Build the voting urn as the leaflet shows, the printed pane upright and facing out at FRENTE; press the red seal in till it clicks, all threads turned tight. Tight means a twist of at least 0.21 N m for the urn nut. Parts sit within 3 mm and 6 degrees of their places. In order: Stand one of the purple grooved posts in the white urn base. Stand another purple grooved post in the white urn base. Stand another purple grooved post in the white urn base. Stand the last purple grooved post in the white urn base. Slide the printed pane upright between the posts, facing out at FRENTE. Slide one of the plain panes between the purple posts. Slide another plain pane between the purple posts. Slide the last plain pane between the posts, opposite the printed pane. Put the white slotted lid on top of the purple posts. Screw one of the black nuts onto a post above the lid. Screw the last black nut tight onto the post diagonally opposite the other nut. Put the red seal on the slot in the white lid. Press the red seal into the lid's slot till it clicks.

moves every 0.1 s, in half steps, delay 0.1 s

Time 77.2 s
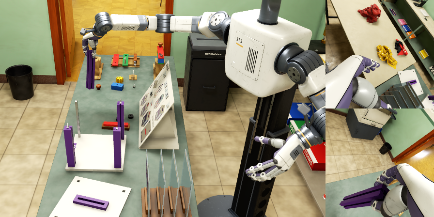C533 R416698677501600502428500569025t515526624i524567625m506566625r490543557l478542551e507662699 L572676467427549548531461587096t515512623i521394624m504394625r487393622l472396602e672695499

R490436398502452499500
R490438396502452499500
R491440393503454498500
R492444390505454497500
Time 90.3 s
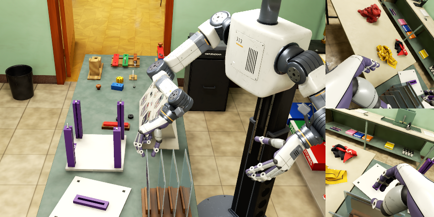C533 R493718514497590457401492492022t515528624i524565625m506566625r490540566l479539560e503690617 L572676467427549548531461587096t515512623i521394624m504394625r487393622l472396602e672695499

hold
R500502500
hold
hold
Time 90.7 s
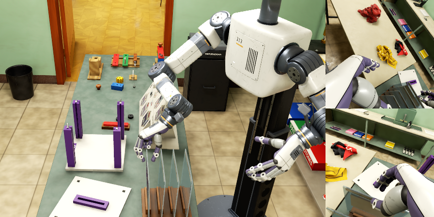C533 R494722514497590457401492492022t515528624i524565625m506566625r490540566l479539560e504692618 L573676467427549548531461587096t515512623i521394624m504394625r487393622l472396602e673695499

R498512501
R500524500
R500540500
R502544499
R500540500
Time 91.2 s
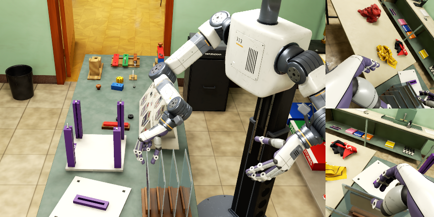C533 R493726514497590457401492492022t515528624i524565625m506566625r490540566l479539560e505694619 L573676467427549548531461587096t515512623i521394624m504394625r487393622l472396602e673695499

R500530500e504504502
R500518500
hold
hold
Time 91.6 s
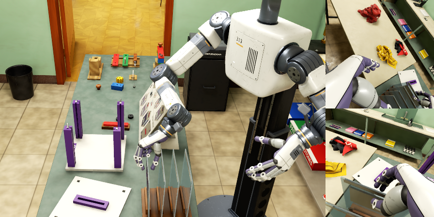C533 R493733514497590457401492492022t515528624i524565625m506566625r490540566l479539560e507695619 L573676467427549548531461587096t515512623i521394624m504394625r487393622l472396602e673695499

hold
Rt500506500i500496500m500496500
hold
Rt500506500i500496500m500496500
Rt500505500i500496500m500496500
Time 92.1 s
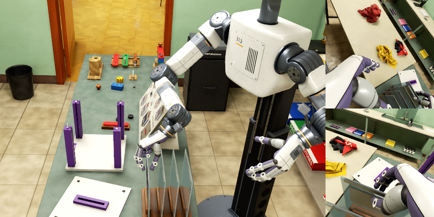C533 R493733514497590457401492492016t515532625i524562625m506563625r490540566l479539560e507695619 L573676467427549548531461587096t515512623i521394624m504394625r487393622l472396602e673695499

Rt500504500i500496500m500496500
Rt500505500i500495500m500496500
Rt500505500i500495500m500496500
Rt500505500i500495500m500496500
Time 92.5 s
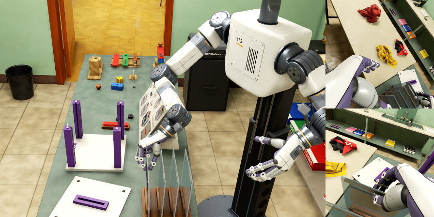C533 R493733514497590457401492492006t515537625i524558625m506558625r490540566l479539560e507695619 L573676467427549548531461587096t515512623i521394624m504394625r487393622l472396602e673695499

Rt500500499i500499500m500496500
Rt500500499m500495500
Rt501513496i499494498m500496498r500500499l500500499
R500500500t504534485i496484494m499488493r500500497l500500498
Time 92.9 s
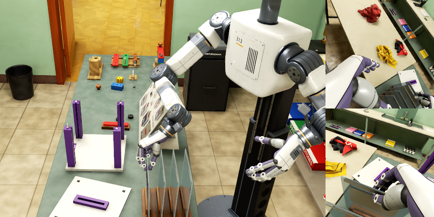C533 R493733514497590457401492492002t515538625i524556626m506554626r490540566l479539560e507695619 L573676467427549548531461587096t515512623i521394624m504394625r487393622l472396602e673695499

Rt507548470i494476488m499481487l501500497
Rt508549465i494473485m498477484r500500497
Ri494472484m499476483r500500497l501501497
Rr500500497
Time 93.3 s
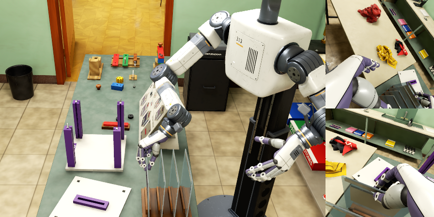C533 R493733514497590457401492492000t515542624i523555626m505554625r490540564l479539558e507695619 L573676467427549548531461587096t515512623i521394624m504394625r487393622l472396602e673695499

Rr500500497l500500498
Rr500500497l500500498
hold
Rr500501497l500501498
R500490500
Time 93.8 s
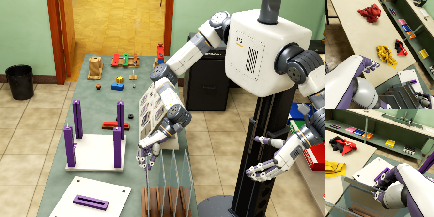C533 R493733514497590457401492492000t516543624i524555626m506554625r490540559l479540554e507695619 L573676467427549548531461587096t515512623i521394624m504394625r487393622l472396602e673695499

R500472500
R497454499r500501499l500501498
R497440499
R484434506501502497500
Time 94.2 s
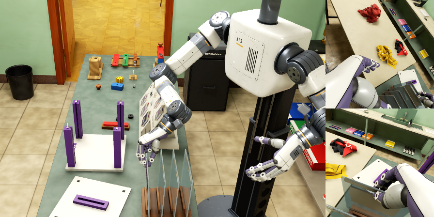C533 R493727514497590457401492492000t516542624i524555626m506554625r490541557l478541552e506694619 L572676467427549548531461587096t515512623i521394624m504394625r487393622l472396602e673695499

R463434513500504493500i493472484r499501499e473468503
R432440521501510490500e467464512
R411446528498514489500e467466519
R397450537496516491500e470470527
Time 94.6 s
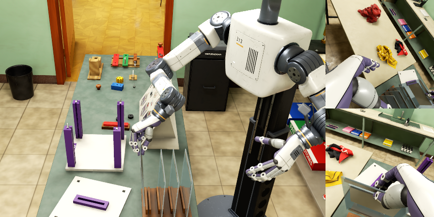C533 R485715516499590457400497496000t516542624i524555626m506554625r490542556l478541551e501689619 L573676467427549548531461587096t515512623i521394624m504394625r487393622l472396602e673695499

R396452543494518494500e472470533
R401452549493518500500
R406450553489520502500
R407450559488520503500
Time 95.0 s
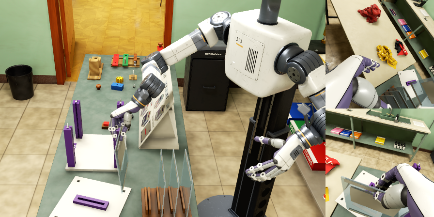C533 R465706524496589454400500508000t516542624i524555626m506554625r490542556l478541551e496683625 L572676467427549548531461587096t515512623i521394624m504394625r487393622l472396602e672695499

R411448564487520502500
R415450571488518503500e482478555
R421448577489516502500
R426450583494510502500
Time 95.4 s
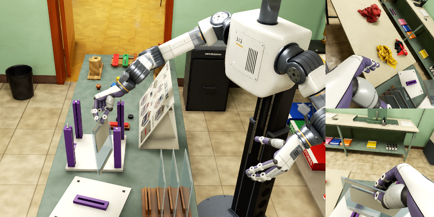C533 R447696537489584448402500521000t516542624i524555626m506554625r490542556l478541551e493680635 L572676467427549548531461587096t515512623i521394624m504394625r487393622l472396602e672695499

R431448587
R435450589502496499500e486466569
R436450591506490498500t507547467r500501500e487458567
R435450594511486498500e490456564
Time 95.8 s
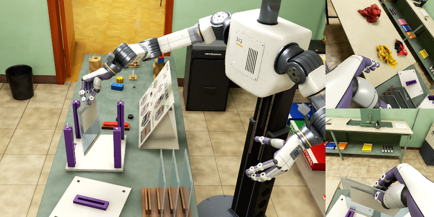C533 R434687553488584447402500522000t516542624i524555626m506554625r490542556l478541551e490675647 L572676467427549548531461587096t515512623i521394624m504394625r487393622l472396602e673695499

R438452594513484498500e493458558
R440454593512480499500e495460554
R437454593511480502500e497460550
R437456590509480506500
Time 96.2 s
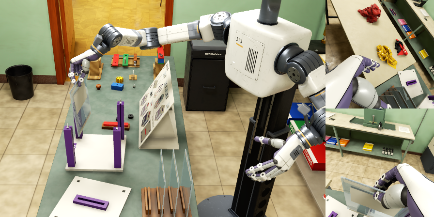C533 R422678572495588453401500510000t516542624i524555626m506554625r490543556l478541551e488667659 L572676467427549548531461587096t515512623i521394624m504394625r487393622l472396602e672695499

R441460585509482513500
R453476567507486514500
R470498544503492512500
R484512520502496506500
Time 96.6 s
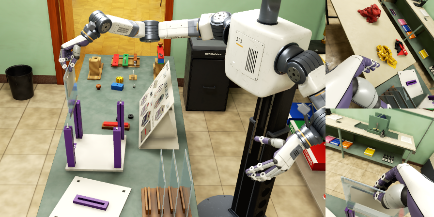C533 R411672586494590457400493500000t516542624i524555626m506554625r490543556l478541551e489661667 L572676467427549548531461587096t515512623i521394624m504394625r487393622l472396602e672695499

R494510506
hold
hold
hold
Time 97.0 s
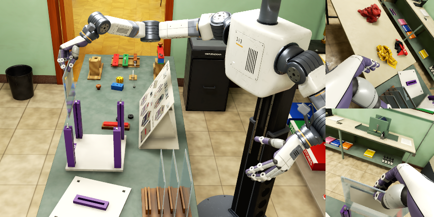C533 R409674588492590457401490498000t516542624i524555626m506554625r490543556l478541551e489662669 L572676467427549548531461587096t515512623i521394624m504394625r487393622l472396602e672695499

Rl502497504
hold
Rr500500499
Rl501499501
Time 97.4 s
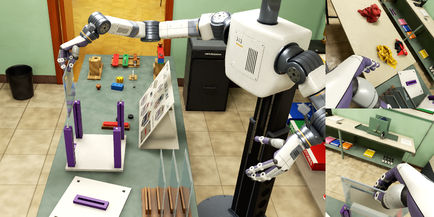C533 R409674588492590457401490498000t516542624i524555626m506554625r490543557l479539554e489662669 L572676467427549548531461587096t515512623i521394624m504394625r487393622l472396602e672695499

hold
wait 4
R501506502
R503514501498500501500
R503520501497502502500
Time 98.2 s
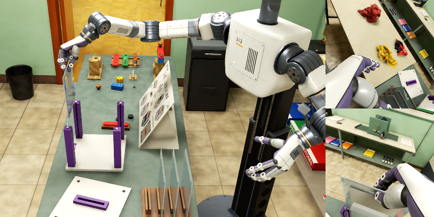C533 R409674588492590457401490498000t516542624i524555626m506554625r490543556l480538554e490662669 L572676467427549548531461587096t515512623i521394624m504394625r487393622l472396602e672695499

R503520501
R504520502497502502500
R504518502
R503510501
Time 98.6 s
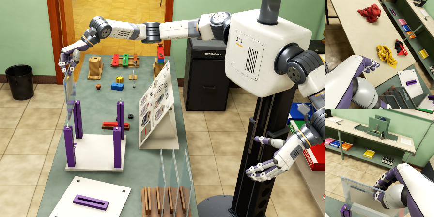C533 R410678588491589456401489499000t516542624i524555626m506554625r490543556l480538554e491665671 L572676467427549548531461587096t515512623i521394624m504394625r487393622l472396602e672695499

hold
hold
R500502500
R500506500499502503500
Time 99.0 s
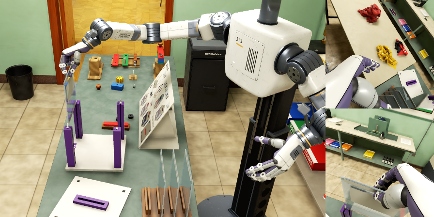C533 R410680588490589455401489499000t516542624i524555626m506554625r490543556l480538554e491665671 L572676467427549548531461587096t515512623i521394624m504394625r487393622l472396602e672695499

R500510500
R500510500
R500510500
R500514500
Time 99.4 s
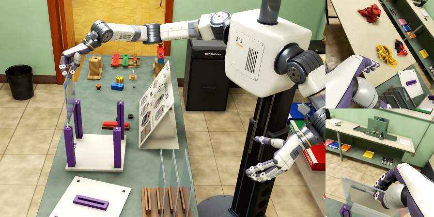C533 R410681588489589455401487500000t516542624i524555626m506554625r490543556l480538554e492666672 L572676467427549548531461587096t515512623i521394624m504394625r487393622l472396602e672695499

R502516499
R502522499
hold
R498520494
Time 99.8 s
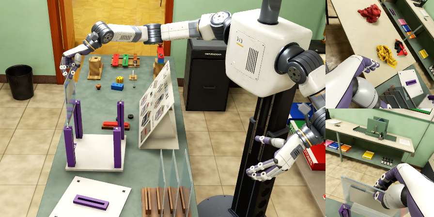C533 R410682589488588455401487501000t516542624i524555626m506554625r490543556l480538554e492667672 L573676467427549548531461587096t515512623i521394624m504394625r487393622l472396602e672695499

hold
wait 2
R501508490
R499498491
R498488489
